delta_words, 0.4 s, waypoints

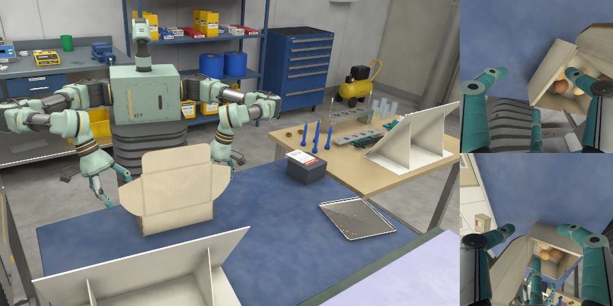R -318 626 864, 40 90 -16, -1 18 98, 79, tips 0 -48 147, 41 24 146, -41 24 146. L -34 664 1040, -23 97 -8, -8 -10 -99, 103, tips 0 60 147, 52 -30 147, -52 -30 147. Base. Camera 764, 2 47 88, 100 -4 0

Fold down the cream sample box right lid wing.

R left 2 near 18 tipnear 3 ccw 8 tipright 1 open 1t500500500i501501500m500501500 L left 1 down 9 near 1 tipaway 0 open 1t500500500i500500500m500499500 B500500500
